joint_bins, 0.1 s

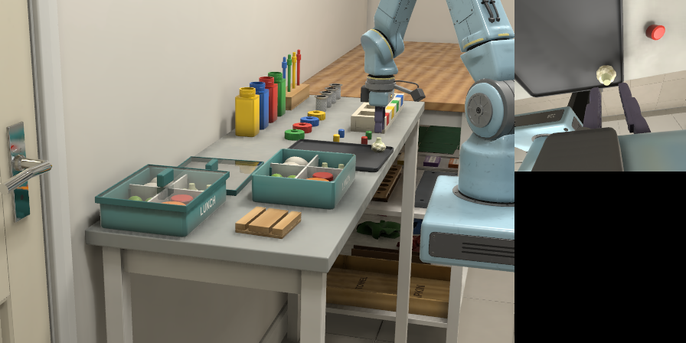R joints 45 25 1 129 -8 30 -50, 335 -265 67, 0 0 -100, -1 -100 0, 25. Torso joints 521. Base. Camera 54 1686 516, 27 -92 -28, -96 -28 0

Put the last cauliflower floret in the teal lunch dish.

128 130 128 129 129 124 129 88 128 128 128 128
